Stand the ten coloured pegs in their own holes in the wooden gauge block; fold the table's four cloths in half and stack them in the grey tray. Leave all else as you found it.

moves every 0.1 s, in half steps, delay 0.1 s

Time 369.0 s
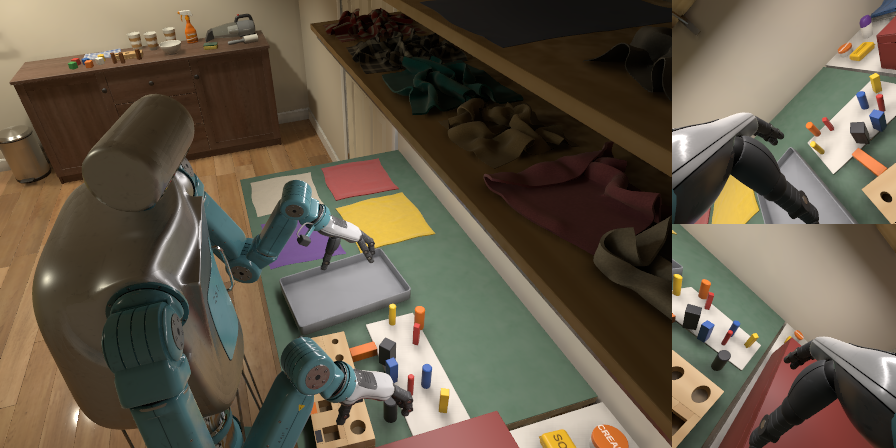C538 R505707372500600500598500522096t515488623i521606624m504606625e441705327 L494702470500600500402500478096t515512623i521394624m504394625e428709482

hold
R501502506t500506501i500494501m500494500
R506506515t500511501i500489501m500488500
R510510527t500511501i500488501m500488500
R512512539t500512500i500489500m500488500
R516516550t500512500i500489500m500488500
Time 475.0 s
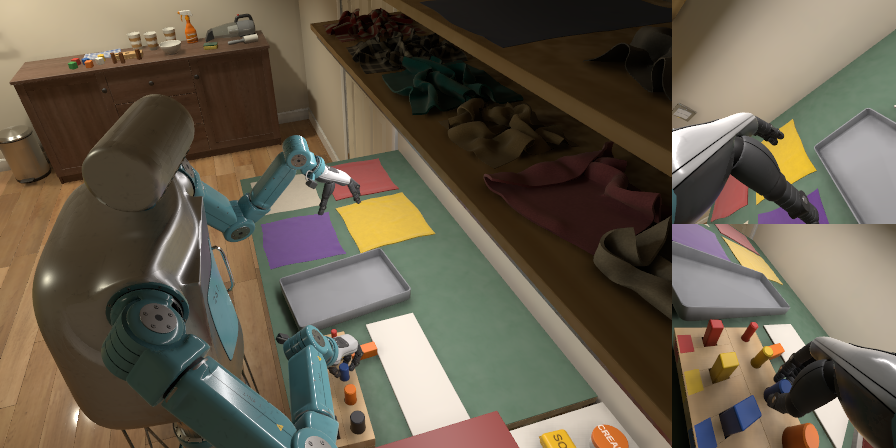C538 R489744423499600504573498568018t515530625i522562626m504564625e478681333 L489701531500600499411500454096t515512623i521394624m504394625e415703518

Rt500495500i500507500m500506500
Rt501494500i500508500m500506500
Rt501496500m500503500
Ri499502499
hold
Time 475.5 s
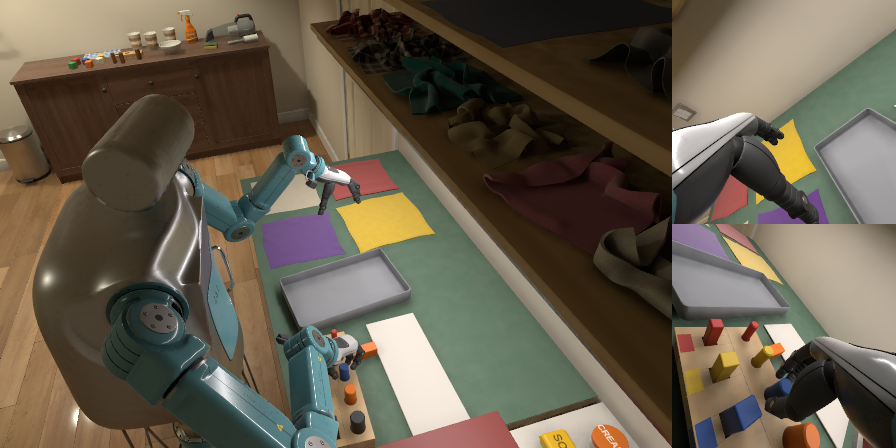C538 R489744423499600504573498568032t515524625i521570626m504570625e478681333 L489701531500600499411500454096t515512623i521394624m504394625e415703518

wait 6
R500492500
R500482500
R500470500
R500462500
R502466499
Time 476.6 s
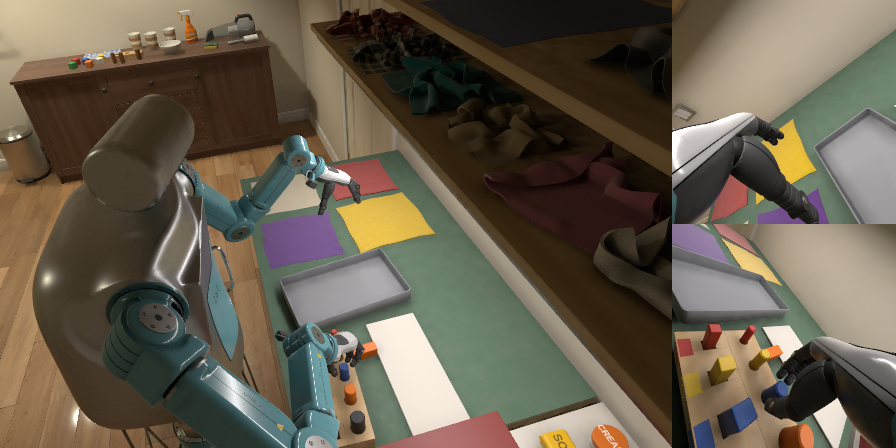C538 R489741423499600504573498568032t515523625i521570625m504570625e479680332 L489701531500600499411500454096t515512623i521394624m504394625e415703518

R500476500
R500488500
R500494500
Re504494500
hold
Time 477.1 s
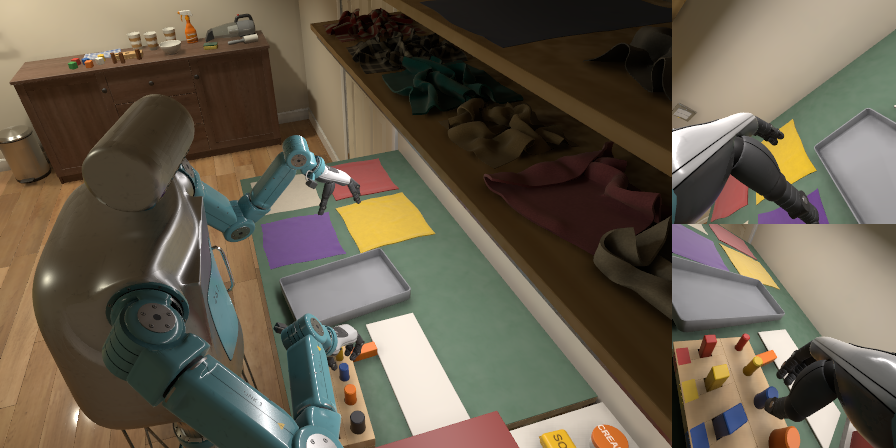C538 R489735423499600504573498568032t515523625i521570625m504570625e480678332 L489701531500600499411500454096t515512623i521394624m504394625e415703518

hold
hold
R502500504501496502500t500496499i500505500m500504500
R507500508501492502500t500493499i500508500m500507500
R511498512501488502500t500494500i500506500
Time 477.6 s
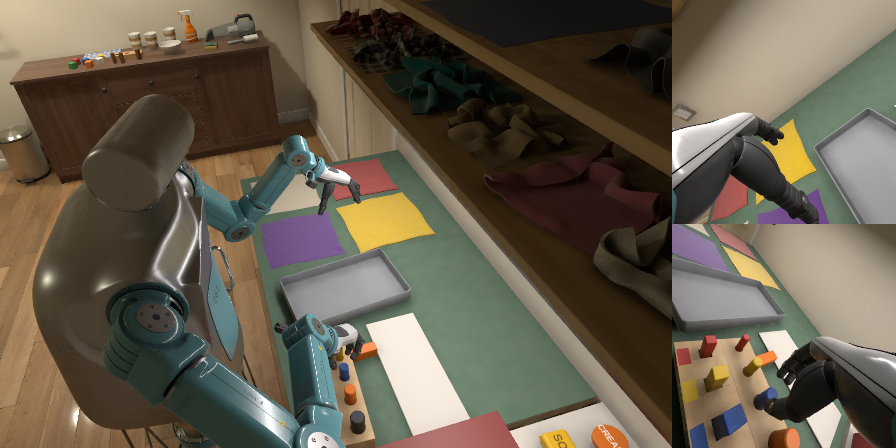C538 R489735424498600504572499570036t515521624i521573625m504573625e480677332 L489701531500600499411500454096t515512623i521394624m504394625e415703518

R514496517502482504500
R518496520500476504500
R521496523501472506500
R522496524501470506500
R523496526501470506500
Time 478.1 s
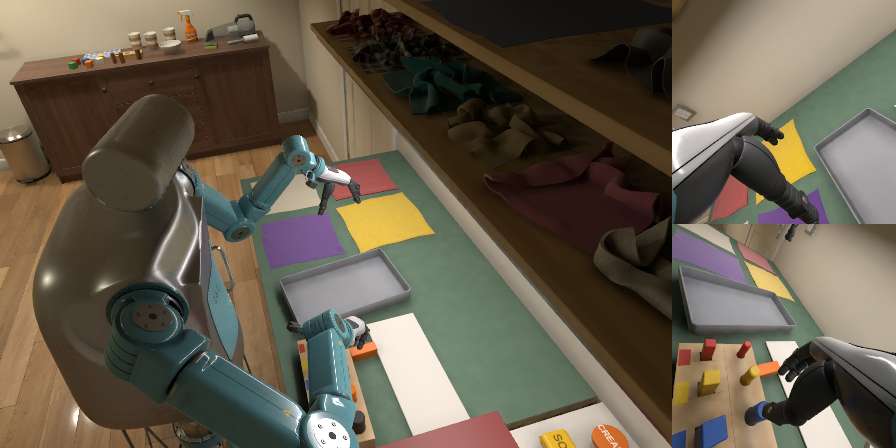C538 R493735429494600504557501582046t515517625i521577625m504577625e484672334 L489701531500600499411500454096t515512623i521394624m504394625e415703518

R523496526501470506500
R522496524501472506500e525462530
R522494524501472506500
R523494526501470506500
R522498524501470506500
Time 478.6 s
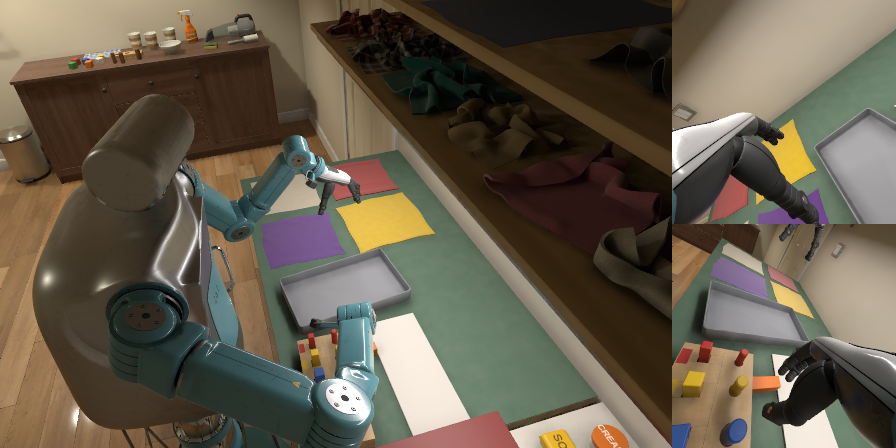C538 R499733435487599502533502595046t515517625i521577625m504577625e490663342 L489701531500600500411500454096t515512623i521394624m504394625e415703518

R520502523503470505500
R517506523503470505500
R515510524501470506500
R514514522500470504500
R513520520500470504500
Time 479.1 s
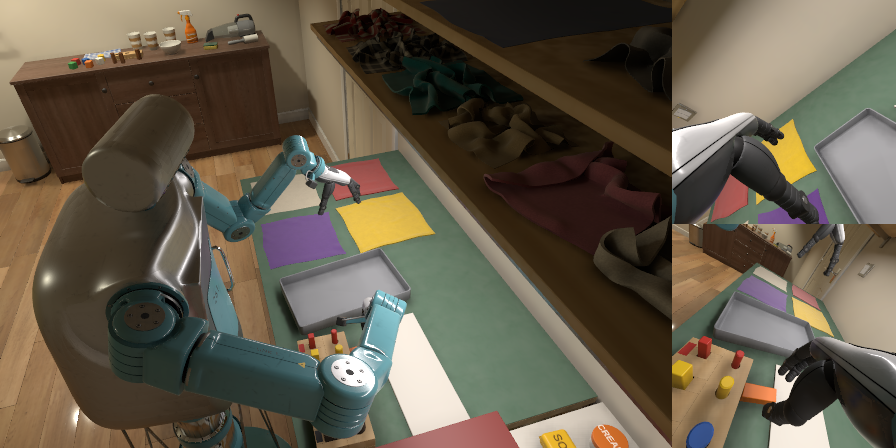C538 R504735441482598499506502600046t515517625i521577625m504577625e493663352 L489701531500600499411500454096t515512623i521394624m504394625e415703518

R511524519501470506500
R508526519503470505500
R506528515502470504500
R507530512500472504500
R505540513500478504500
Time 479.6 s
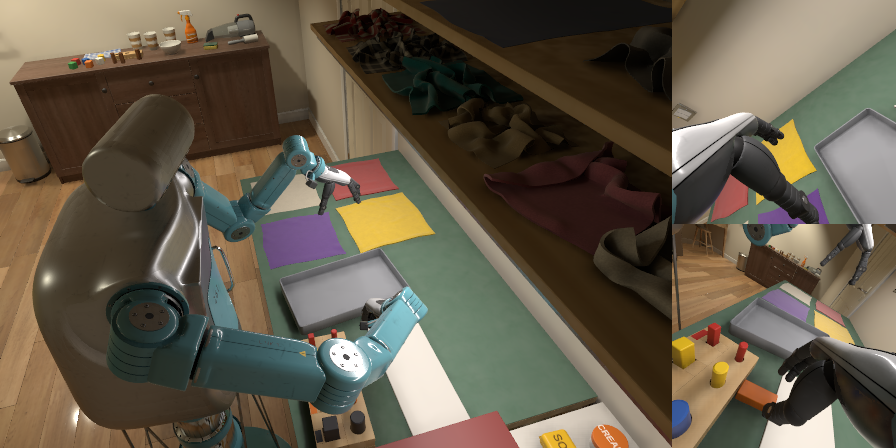C538 R506741446478597495479501598046t515517625i521577625m504577625e490671366 L489701531500600499411500454096t515512623i521394624m504394625e415703518

R500550512501484502500
R496552505500492500500
R496548500
R495540498
R496530500
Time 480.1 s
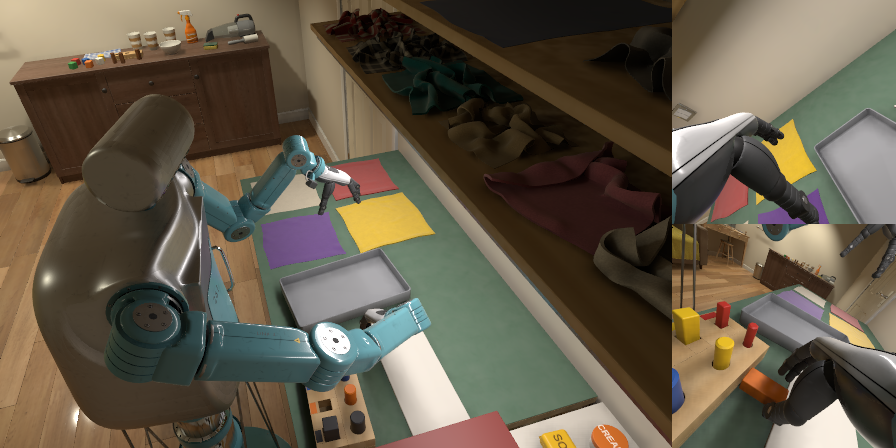C538 R506753447476597493469500595046t515517625i521577625m504577625e485678381 L489701531500600499411500454096t515512623i521394624m504394625e415703518

R497516499
R500506500
hold
hold
hold
Rt500507500i500495500m501495500
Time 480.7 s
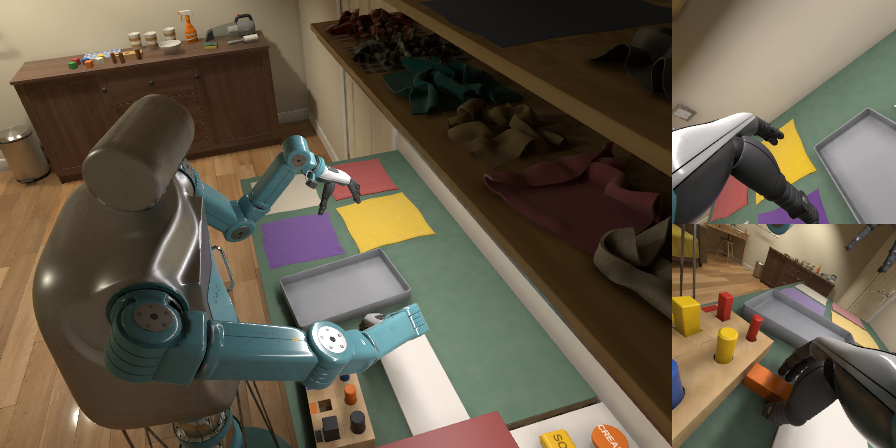C538 R505756447477597493469500595046t515517625i521577625m504577625e483679383 L489701531500600499411500454096t515512623i521394624m504394625e415703518

hold
Rt500507500i500495500m500495500
Rt500505500i500495500m500495500
Rt500505500i500495500m500495500
Rt500505500i500495500m500495500
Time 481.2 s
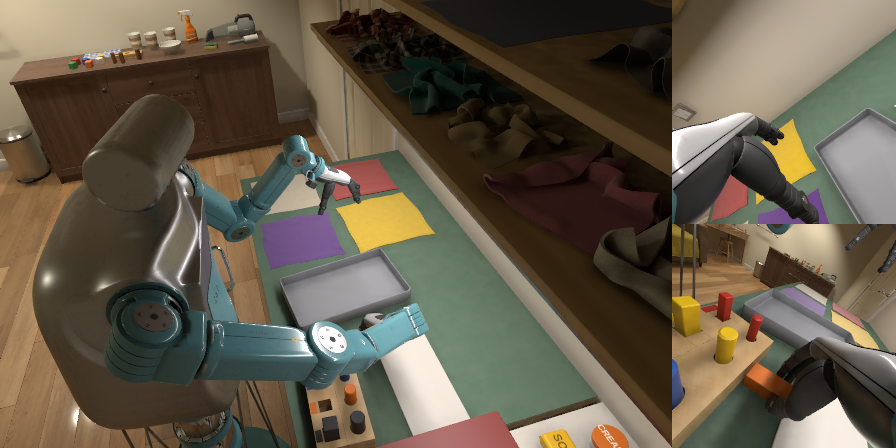C538 R505756447477597493469500595030t515525625i521570625m504570625e483679383 L489701531500600499411500454096t515512623i521394624m504394625e415703518

Rt500505500i500495500m500495500
Rt500500499i500498500m500497500
Rt500505498i500498499m500499499
Rt501511497i500495498m500498498
Rt501515496i500493498m500497498
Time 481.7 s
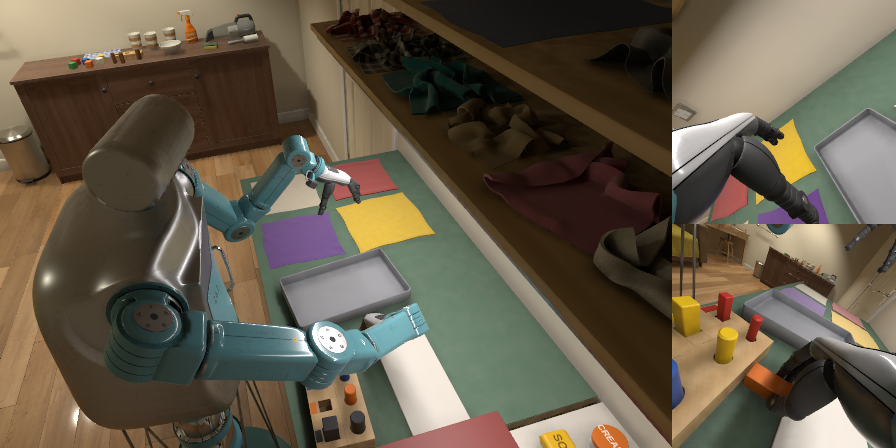C538 R505756447477597493469500595024t515527624i521566625m504567625e483679383 L489701531500600499411500454096t515512623i521394624m504394625e415703518

Rt501513497m500496499
hold
Ri500492498
Rm500495498
hold
hold
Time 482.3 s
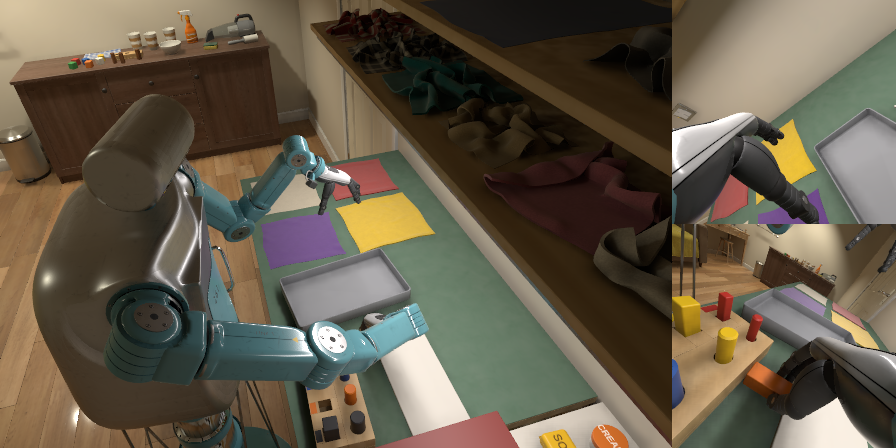C538 R505756447477597493469500595023t515529624i521566625m504567625e483679383 L489701531500600499411500454096t515512623i521394624m504394625e415703518

R502488499
R503476501
R506462499e520476478
R510452497
R510446493502500495500
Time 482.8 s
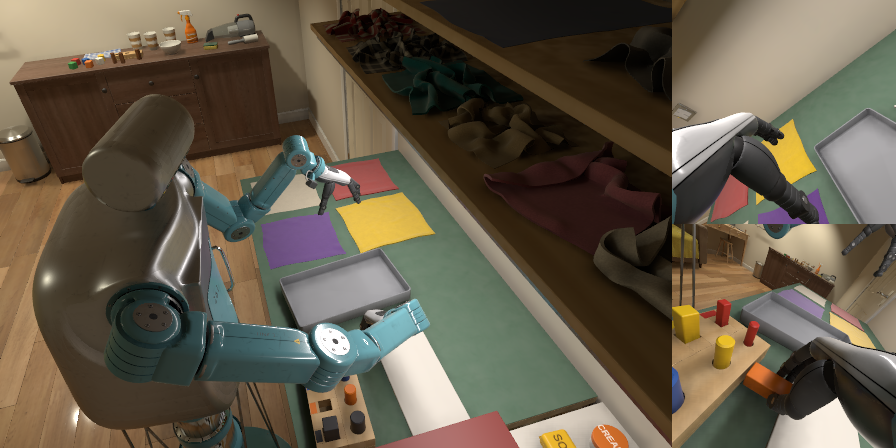C538 R506752447477597493469500595022t516529624i521566625m504567625e485677380 L489701531500600499411500454096t515512623i521394624m504394625e415703518

R505446488505500488500
R501452481506500481500
R497458479507502476500
R494464476508502473500
R494464476508500473500
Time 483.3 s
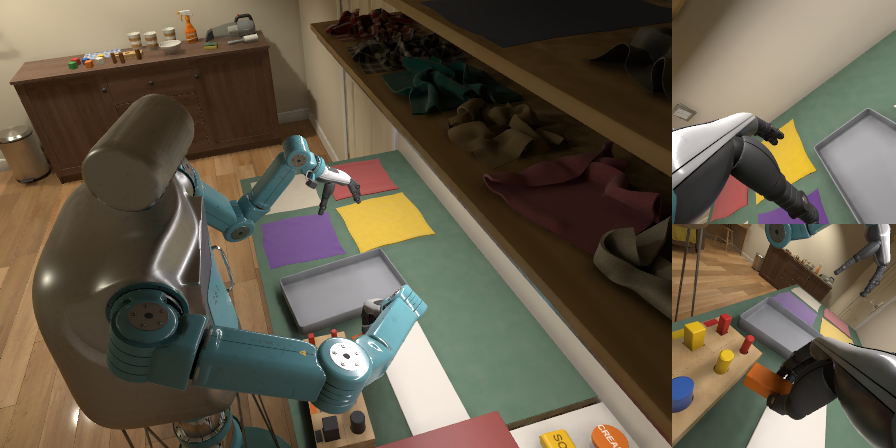C538 R507739444490599496470501595022t516529624i521566625m504567625e491669364 L489701531500600499411500454096t515512623i521394624m504394625e415703518

R494466476508500473500e509460441
R494466476508502473500
R494468476508502473500
R491470475508500473500
R488474474508500473500
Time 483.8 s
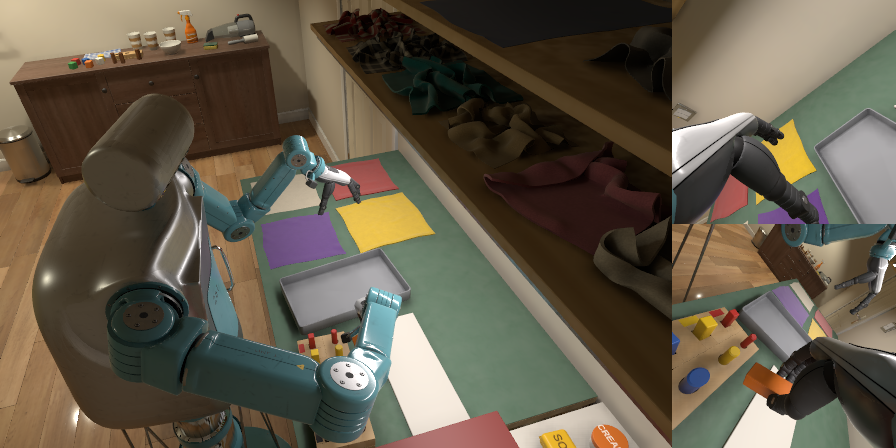C538 R507730438516599503472501596022t516529624i521566625m504567625e493660348 L489701531500600499411500454096t515512623i521394624m504394625e415703518

R486480474506500474500
R482488471506500474500
R479494470508502473500
R477498469510502472500
R476500468508500473500
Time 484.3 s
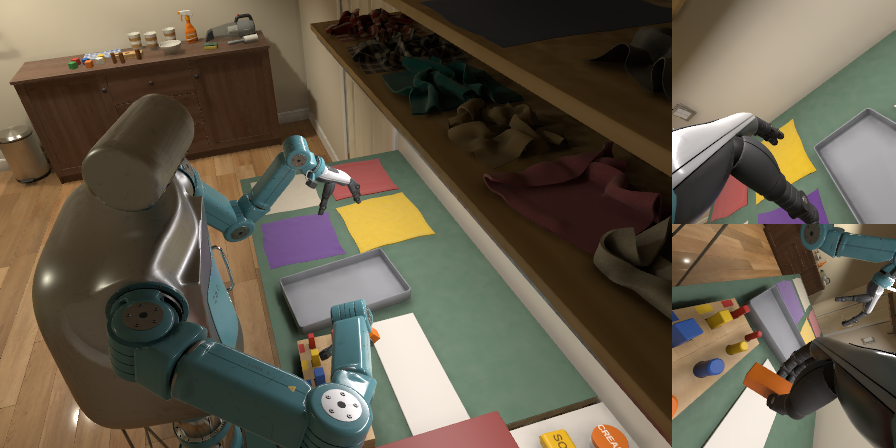C538 R504725431540591510473501596022t516529624i521566625m504567625e489660335 L489702531500600499411500454096t515512623i521394624m504394625e415703518

R476502468507500471500
R477502469507502471500
R477502469509502470500
R477502467507502471500
R476504468507502471500
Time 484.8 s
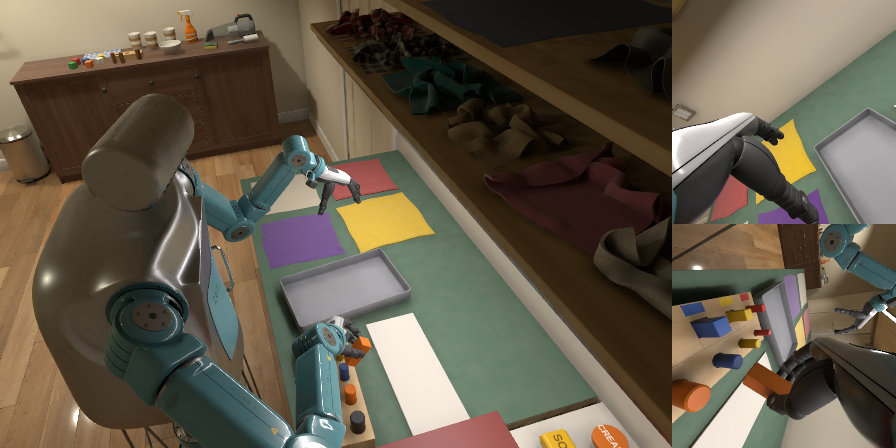C538 R498725423561577516474501597022t516529624i521566625m504567625e478670322 L489701531500600499411500454096t515512623i521394624m504394625e415703518

R477502469507502471500
R476504468509500470500
R476502468509500470500
R475504470507502471500e449520469
R473504471507502471500e450518475
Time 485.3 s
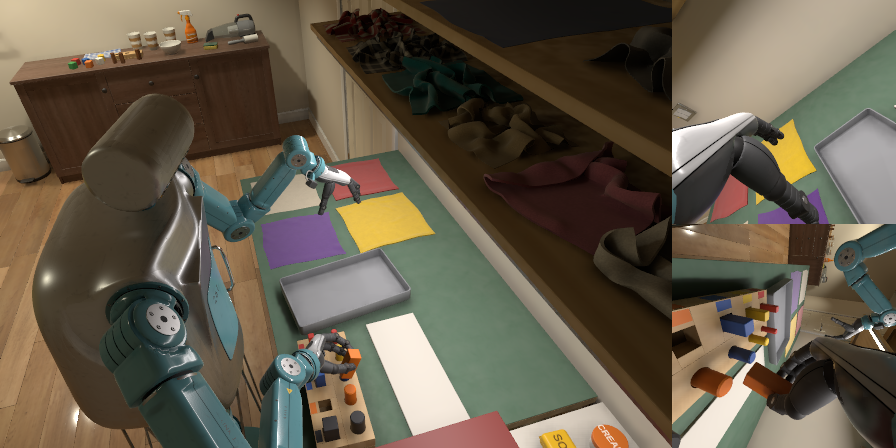C538 R492725414579558520475500597022t516529624i521566625m504567625e464677312 L489701531500600499411500454096t515512623i521394624m504394625e415703518

R463506470507502471500e444518473
R451508468509502470500e440516473
R444510469509502470500
R446512472508500473500
R460524481506500481500
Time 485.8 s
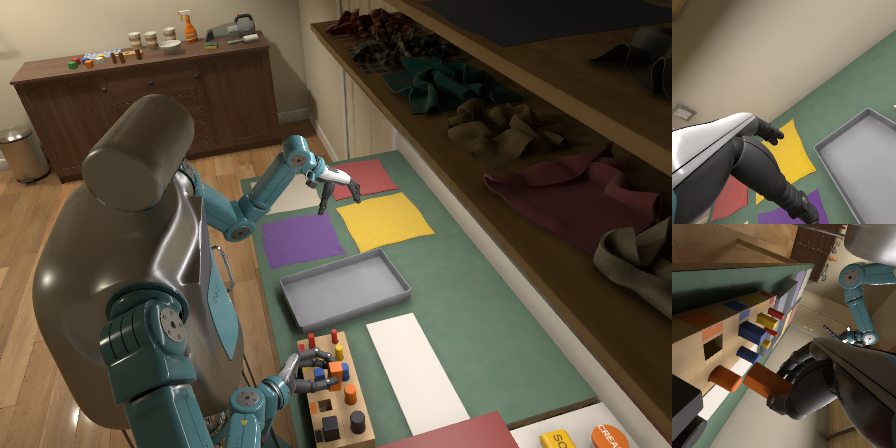C538 R482726406591534521477499597022t516529624i521566625m504567625e450682305 L489701531500600499411500454096t515512623i521394624m504394625e415703518

R476534490503500489500
R489534497
R497528499499500498500
R502516499499500498500
hold
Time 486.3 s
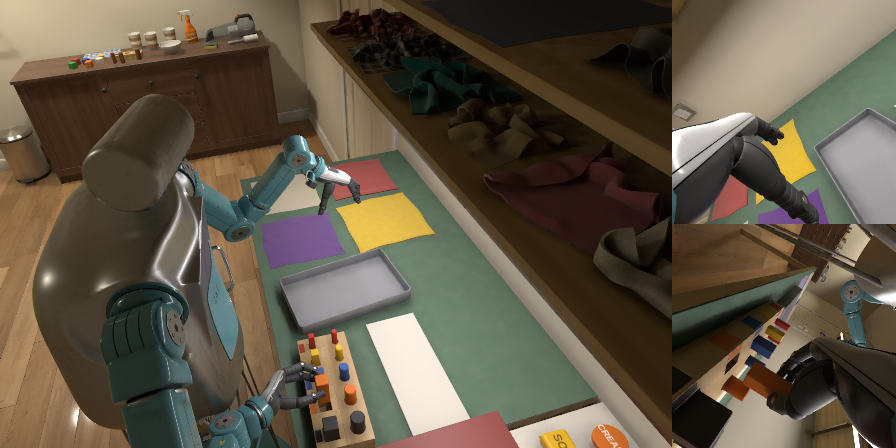C538 R476733403594525522477499597022t516529624i521566625m504567625e444685306 L489701531500600499411500454096t515512623i521394624m504394625e415703518

hold
hold
R500504500
R500508500500502500500
R500512500
R499512498500502500500
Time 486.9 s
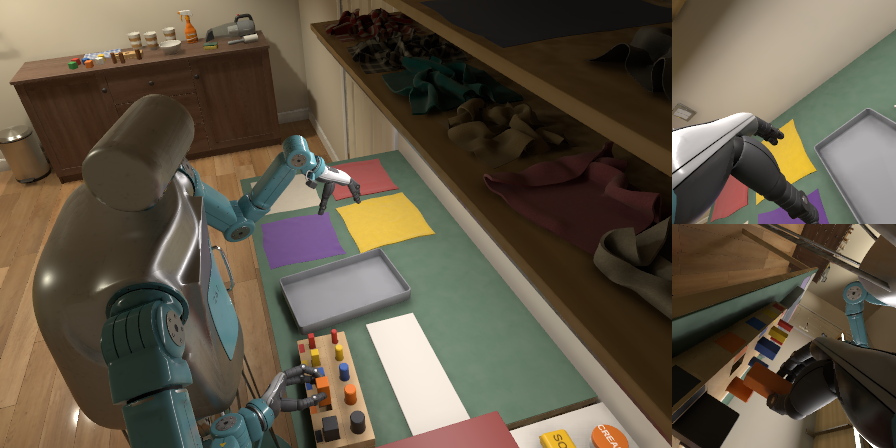C538 R476735403594524522478499597022t516529624i521566625m504567625e444686306 L489701531500600499411500454096t515512623i521394624m504394625e415703518

R499514498500502500500
R499516498500502500500
R499512498500502500500
R499508498500502500500
R500504500
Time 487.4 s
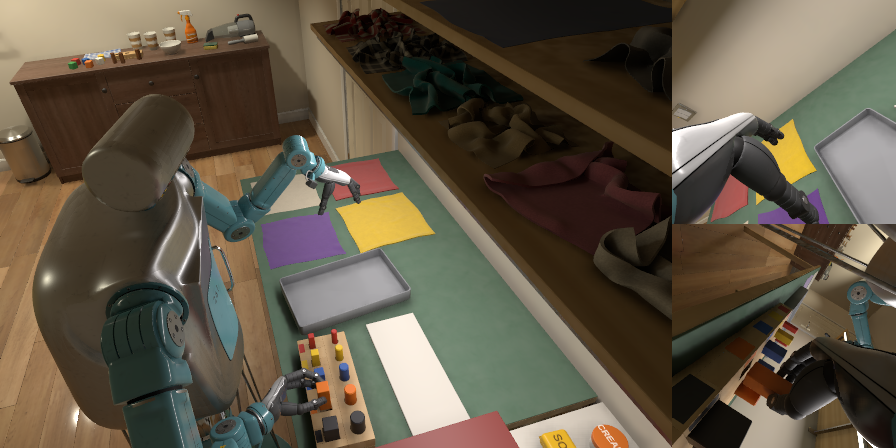C538 R476738403595524520479499598022t516529624i521566625m504567625e443688308 L489701531500600499411500454096t515512623i521394624m504394625e415703518

hold
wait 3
R498500501
R498502501
hold
R500504500
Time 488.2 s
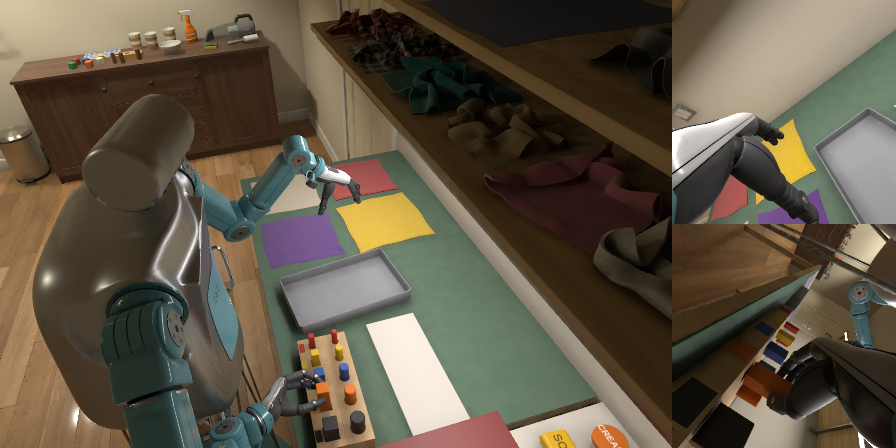C538 R476739403595524520480499598022t516529624i521566625m504567625e443689308 L489701531500600499411500454096t515512623i521394624m504394625e415703518

R500506500
R500508500
R500510500
R500512500
R500514500
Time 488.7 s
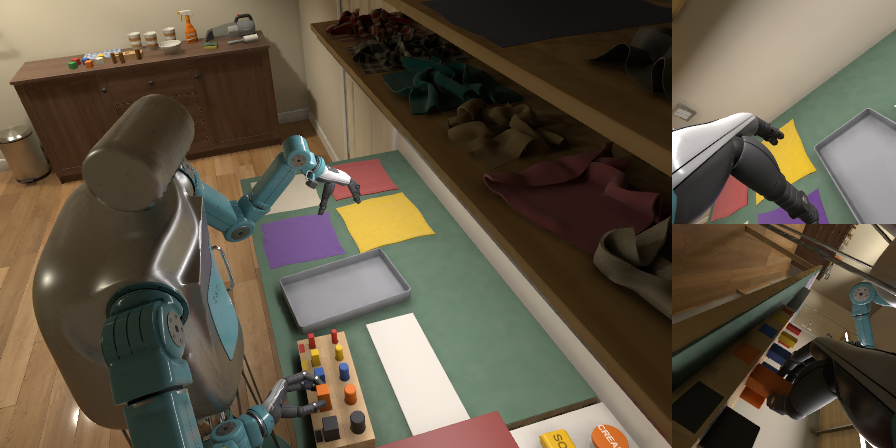C538 R476741403595524520480499598022t516529624i521566625m504567625e443689309 L489701531500600499411500454096t515512623i521394624m504394625e415703518

R500516500
R500516500
R499516498
R500512500
R500510500
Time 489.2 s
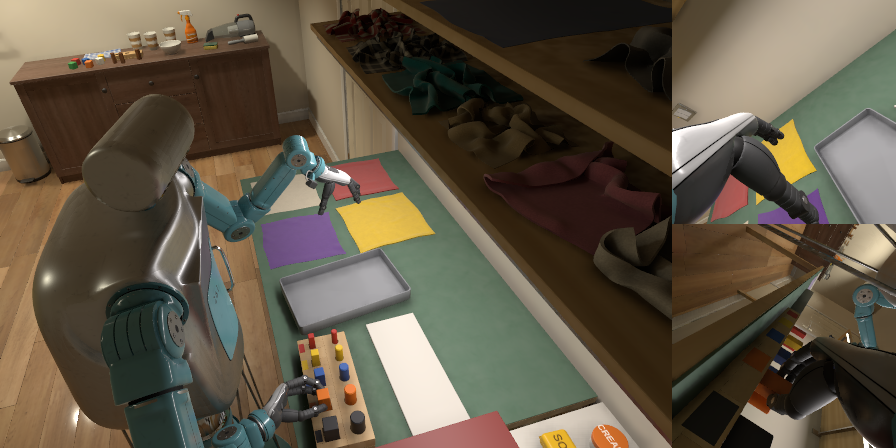C538 R476745403595524520480499598022t516529624i521566625m504566625e443691310 L489701531500600499411500454096t515512623i521394624m504394625e415703518

R500508500t499512497i499491498m501496499
hold
R500502500
hold
hold
hold
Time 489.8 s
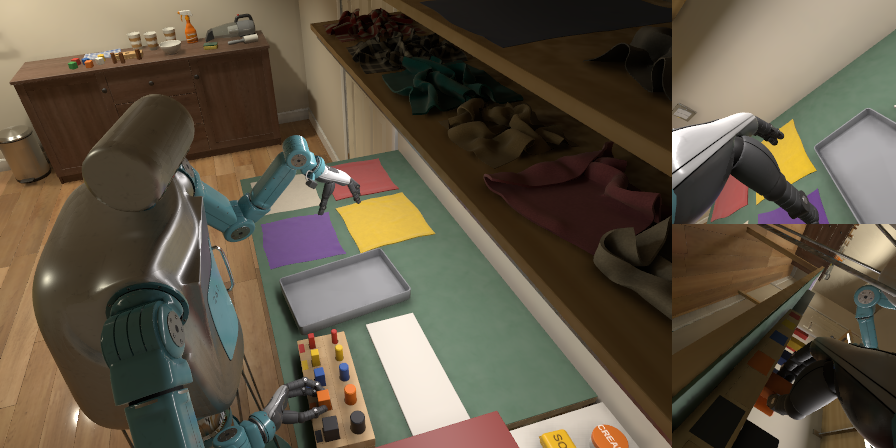C538 R476747403595524520480499598023t515529624i521566625m505567625e443692311 L489701531500600499411500454096t515512623i521394624m504394625e415703518

Rt500506499i500496499m500498500
Rt500501500i500499500m500499500
Rt500499500i500501500m500501500
Rt500499500i500502500m500502500
Rt500498500i500502500m500503500
Rt500498500i500503500m500503500
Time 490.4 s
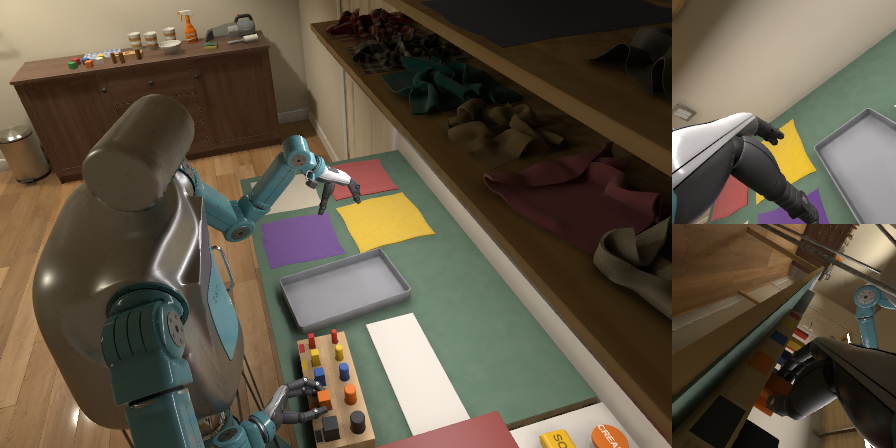C538 R476747403595524520480499598026t515527625i521568625m505568626e443692311 L489701531500600499411500454096t515512623i521394624m504394625e415703518

Rt500494500i500505500m500504500
Ri500504500
Ri500502500m499502500
hold
hold
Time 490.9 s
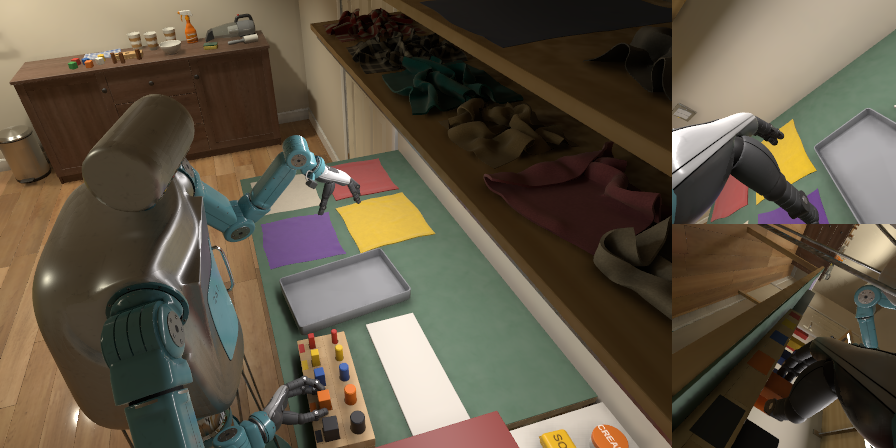C538 R476747403595524520480499598037t515521625i521573626m504573626e443692311 L489701531500600499411500454096t515512623i521394624m504394625e415703518

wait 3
R500494500
R497484499
R497470499
R495456498e506482485
R498448501502502504500
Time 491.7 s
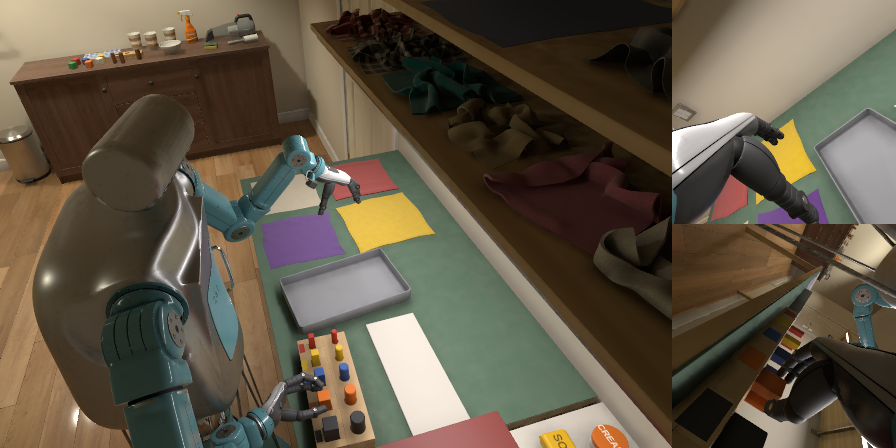C538 R476742403595525520480499598037t515521625i521573626m504573626e443690309 L489701531500600499411500454096t515512623i521394624m504394625e415703518

R506444503504508507500
R515448508505512513500
R524456510509516520500
R529462512511518524500
R529464512511520524500
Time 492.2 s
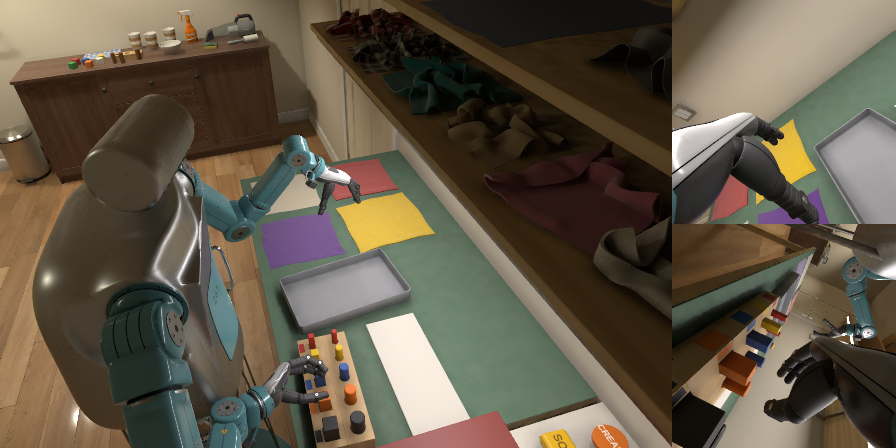C538 R479730404593535512490492599037t515521625i521573626m504573626e444687307 L489701531500600499411500454096t515512623i521394624m504394625e415703518

R529464512511520524500
R530464513511518524500
R532466512511518524500
R532466512510520522500
R530468513511520524500e532506526
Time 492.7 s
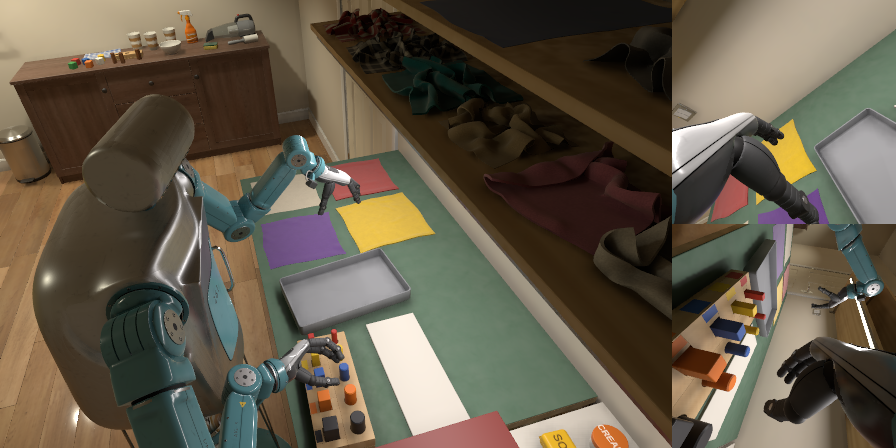C538 R487721407584554501510483598037t515521625i521573626m504573626e449688310 L489701531500600499411500454096t515512623i521394624m504394625e415703518

R527472512511518524500
R526478511509518525500
R524482510509518525500
R522484511511520524500
R521486509511520524500
